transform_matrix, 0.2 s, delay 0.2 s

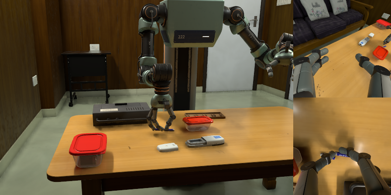R 489 -267 29, 0 -1 -100, 10 -100 1, 23, tips 0 -26 145, 12 0 143, -12 29 147. L 541 236 243, 64 -53 -56, -64 -77 0, 68, tips 0 43 146, 12 -42 147, -12 -43 147. Base. Camera 1504 -512 420, -95 17 -24, 18 98 0
right matrix: 0.995 0.099 0.001 0.489 0.099 -0.995 -0.007 -0.267 0.001 0.007 -1.000 0.029; gripper: 0.023; thumb: 0.000 -0.026 0.145; index: 0.012 0.000 0.143; middle: -0.012 0.029 0.147
left matrix: 0.427 -0.643 0.636 0.541 -0.358 -0.766 -0.534 0.236 0.830 0.001 -0.557 0.243; gripper: 0.068; thumb: 0.000 0.043 0.146; index: 0.012 -0.042 0.147; middle: -0.012 -0.043 0.147
base: 0.000 0.000 0.000

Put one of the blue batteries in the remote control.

right matrix: 0.771 0.637 0.004 0.515 0.637 -0.771 -0.005 -0.244 0.000 0.007 -1.000 0.044; gripper: 0.008; thumb: 0.000 -0.018 0.143; middle: -0.012 0.016 0.144
left index: 0.012 -0.043 0.147; middle: -0.012 -0.042 0.147
